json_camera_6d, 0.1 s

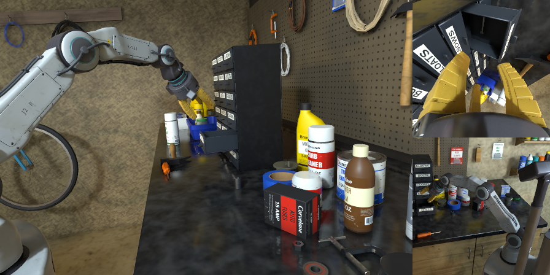R -15 -104 969, 49 57 66, -66 73 -15, 62. Camera 324, -8 -98 -20
{"arm": {"position": [-0.015, -0.104, 0.969], "rotation": [0.566, 0.367, -0.738, -0.664, 0.733, -0.146], "gripper": 0.062}}

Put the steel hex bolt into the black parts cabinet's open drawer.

{"arm": {"position": [-0.025, -0.107, 0.964], "rotation": [0.569, 0.366, -0.737, -0.668, 0.728, -0.154], "gripper": 0.061}}
